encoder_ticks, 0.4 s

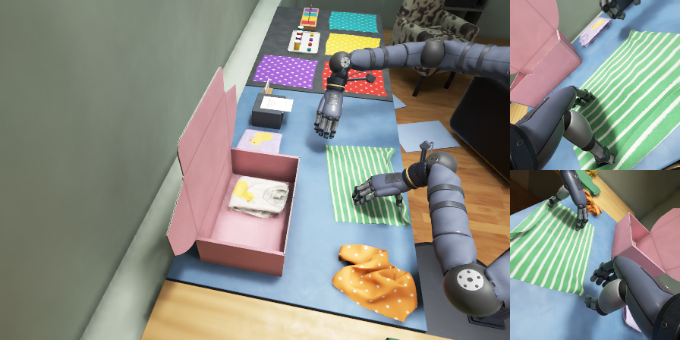R joints 71 43 -71 68 108 -73 -67, 601 -225 874, 0 0 -100, 9 100 0, 29, tips 15 24 124, 21 69 125, 4 69 125, -12 69 121, -28 71 109. L joints 59 23 -87 117 23 -92 85, 447 -1 814, 0 0 -100, -100 8 0, 96, tips 16 19 120, 21 -103 125, 4 -106 124, -12 -103 122, -28 -101 104. Torso joints 656. Base. Camera 688 649 1588, 14 -66 -73, -98 -19 -1
2851,2534,1236,2826,3282,1222,1287,29,15,24,124,21,69,125,4,69,125,-12,69,121,-28,71,109,2715,2306,1060,3376,2310,1002,3019,96,16,19,120,21,-103,125,4,-106,124,-12,-103,122,-28,-101,104,656,0,0,2048

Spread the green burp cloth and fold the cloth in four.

2851,2534,1236,2825,3282,1222,1287,30,15,24,124,21,69,125,4,69,125,-12,69,121,-28,71,109,2710,2305,1057,3381,2303,999,3023,96,15,10,124,21,-103,125,4,-103,126,-12,-103,122,-28,-103,104,656,0,0,2048
